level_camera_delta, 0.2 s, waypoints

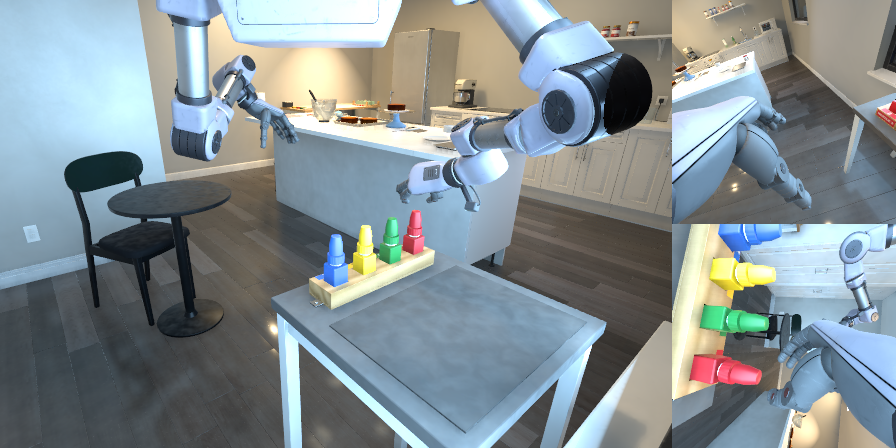R 211 300 943, 6 61 79, -99 -5 11, 41, tips 15 19 124, 23 75 125, 5 75 125, -11 40 66, -27 38 59. L -173 201 1201, 24 95 -21, -73 3 -69, 96, tips 15 12 123, 26 -105 124, 5 -106 125, -16 -106 122, -40 -102 103. Base. Camera 1347, 0 37 93, 100 -1 0

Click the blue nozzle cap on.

R500500500500500500499t500500500i500500500m500501500r500500500l500500500 L500500500 B495506500
